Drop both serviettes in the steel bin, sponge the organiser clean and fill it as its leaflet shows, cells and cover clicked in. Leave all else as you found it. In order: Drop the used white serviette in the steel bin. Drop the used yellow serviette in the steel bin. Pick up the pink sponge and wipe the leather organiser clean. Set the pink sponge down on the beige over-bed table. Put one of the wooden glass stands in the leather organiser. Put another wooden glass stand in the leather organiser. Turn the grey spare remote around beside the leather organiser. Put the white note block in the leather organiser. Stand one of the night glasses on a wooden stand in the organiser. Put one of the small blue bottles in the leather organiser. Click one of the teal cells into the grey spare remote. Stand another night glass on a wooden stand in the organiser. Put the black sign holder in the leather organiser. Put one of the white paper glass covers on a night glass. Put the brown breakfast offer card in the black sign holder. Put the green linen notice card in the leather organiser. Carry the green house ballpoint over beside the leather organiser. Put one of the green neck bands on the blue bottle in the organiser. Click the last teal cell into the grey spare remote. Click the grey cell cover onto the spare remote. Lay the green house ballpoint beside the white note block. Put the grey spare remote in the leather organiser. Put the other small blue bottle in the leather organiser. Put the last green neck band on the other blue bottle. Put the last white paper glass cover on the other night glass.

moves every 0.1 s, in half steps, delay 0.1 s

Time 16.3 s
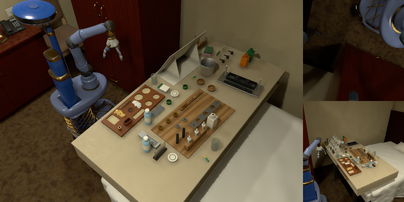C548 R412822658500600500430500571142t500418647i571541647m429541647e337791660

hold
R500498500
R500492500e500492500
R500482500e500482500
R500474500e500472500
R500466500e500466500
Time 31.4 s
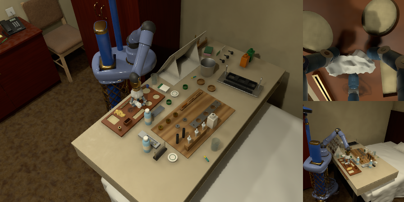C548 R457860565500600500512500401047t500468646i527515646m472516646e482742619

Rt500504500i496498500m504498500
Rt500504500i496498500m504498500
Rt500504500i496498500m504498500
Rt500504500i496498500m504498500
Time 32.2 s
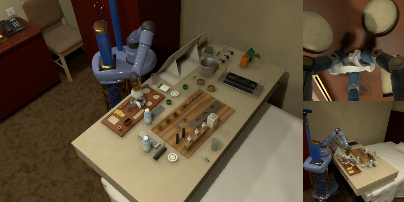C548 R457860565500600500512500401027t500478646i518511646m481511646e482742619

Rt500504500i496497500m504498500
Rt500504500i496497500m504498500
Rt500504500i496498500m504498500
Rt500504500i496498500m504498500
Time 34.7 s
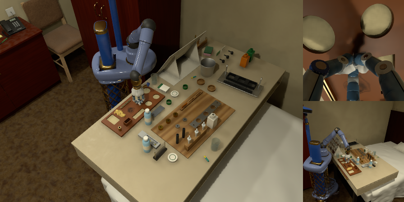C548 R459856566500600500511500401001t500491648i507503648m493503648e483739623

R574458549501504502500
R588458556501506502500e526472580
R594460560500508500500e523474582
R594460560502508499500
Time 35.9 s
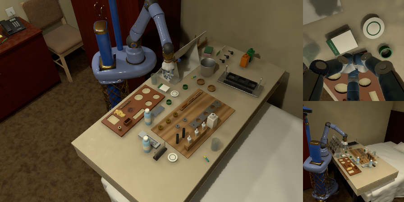C548 R514830601500600499496499400001t500491648i507503648m493503648e488726666

R596484561502508499500
R596494561502508499500
R600502563502508499500
R600506563500508500500
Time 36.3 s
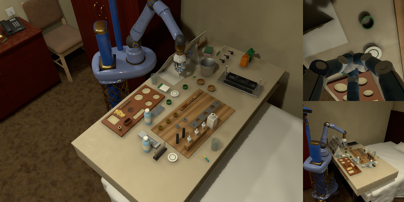C548 R536826614500600500491500400001t500491648i507503648m493503648e493729674

R600506563500508500500
R600506563501508497500
R599506562501508497500e545542528
R599506562501506497500e549548527
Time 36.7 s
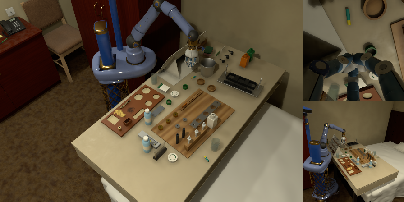C548 R557827627499600499485499401001t500491648i507503648m493503648e503736681

R599508562501506497500
R596508561501508497500
R587506554502508499500
R571504543
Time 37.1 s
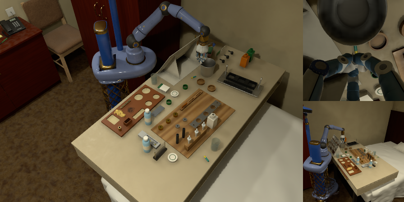C548 R578828641499600500479499402001t500491648i507503648m493503648e513747685

R552504530499504498500
R531502517
R515500509
hold
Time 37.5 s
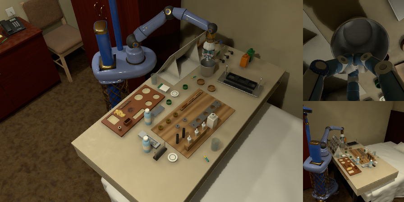C548 R590829648499600499476499403001t500491648i507503648m493503648e519754685

hold
R499500498502500499500
hold
hold
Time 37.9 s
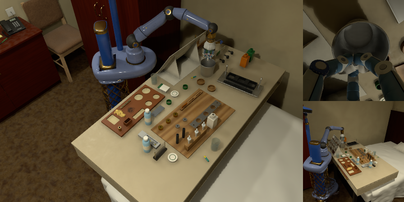C548 R591829648500600500476500403001t500491648i507503648m493503648e519754685

R500506489
R501514482t500524485i469483476m530483476
R503522481t500514490i480489484m520489484
R501526487t500495497i501502495m499502495
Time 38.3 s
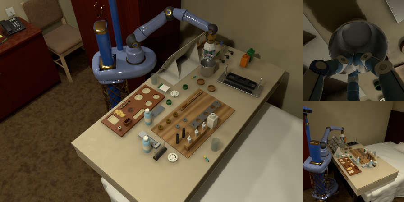C548 R591830646500600500476500403001t500491648i507503648m493503648e520755684

R499520492t500483498i517511498m483511498
R498510496t500478500i520513499m480513499
R500502500i519511501
Rt500493501i509505501m492505501
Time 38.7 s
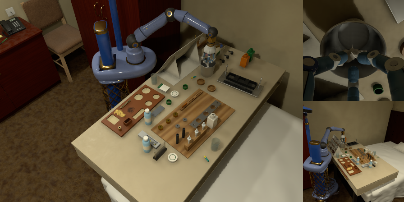C548 R591835645500600500476500403027t500477646i518510646m482510645e521757683

Ri502501501
Rt500501500
hold
hold
R499494498
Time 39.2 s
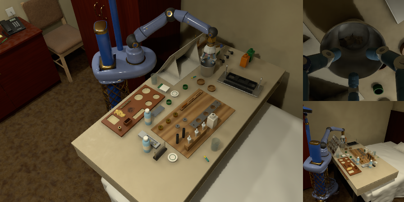C548 R591835645500600500476500403045t500470647i526515647m474515646e521757683

R497488497t500497500i503502500m498501500
R484484489500502500500t500492500i507504500m494504500
R470480480
R448480466500504500500
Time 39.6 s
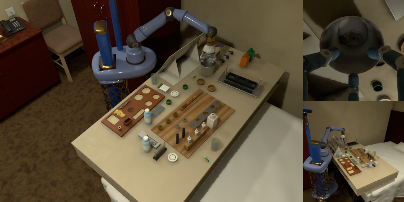C548 R589832643500600500475500403053t500465647i530517647m470517646e520755683

R429480452500508500500m498501500
R412486443500510500500e462454499
R402490436501510502500e461456495
R397494434501510502500e461458486
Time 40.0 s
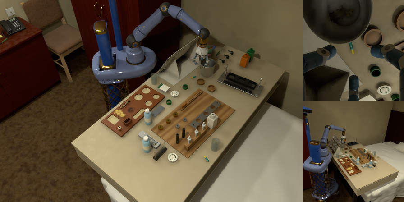C548 R572829633501600500470501405060t500462647i533519647m468519646e512745683

R398494431499508503500
R396496432499508503500
R399496433499510503500
R398498431498512501500
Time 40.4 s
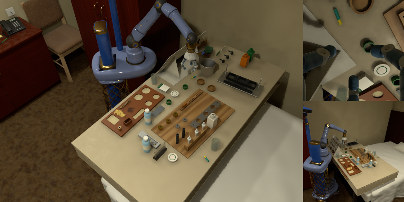C548 R550828618501600501464501407060t500462647i533519647m468519646e504737678

R396500432498510501500
R396500432501510502500
R399502433501510502500e483488466
R398504431499510503500
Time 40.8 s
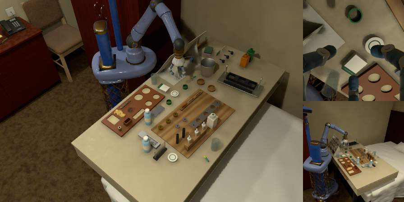C548 R528828604501600501456501410060t500462647i533519647m468519646e497731671

R399504433498510501500
R398506431498510501500
R398508431498510501500
R399508433499510503500
